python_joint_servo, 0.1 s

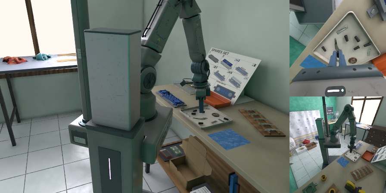R joints 25 27 -16 137 -10 13 57, 313 -250 54, -5 -17 -98, 100 7 -6, 7. Torso joints 504. Base. Camera -671 -270 533, 87 29 -40, 33 -95 2
arm.servo_j([0.432, 0.475, -0.274, 2.389, -0.168, 0.232, 0.986])
arm.gripper.move(0.007)
torso.move(0.504)
base.move(0.000, 0.000, 0.000)

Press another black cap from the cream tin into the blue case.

arm.servo_j([0.552, 0.455, -0.076, 2.352, -0.292, 0.323, 0.781])
